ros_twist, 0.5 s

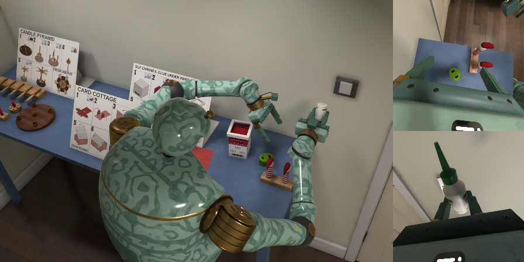R 708 -58 317, 94 32 7, -32 95 0, 37. L 616 84 196, 18 -56 -81, -96 -30 -1, 110. Base. Camera -376 -678 1375, 45 57 -69, 75 -66 -6

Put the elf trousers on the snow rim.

right_twist: {linear: {x: 0.000, y: 0.000, z: 0.000}, angular: {x: 0.00, y: 0.00, z: 0.00}}
right_gripper: {position: 0.031}
left_twist: {linear: {x: 0.069, y: 0.010, z: -0.037}, angular: {x: 0.20, y: 0.17, z: 0.41}}
left_gripper: {position: 0.068}
cmd_vel: {linear: {x: 0.000, y: 0.000}, angular: {z: 0.000}}
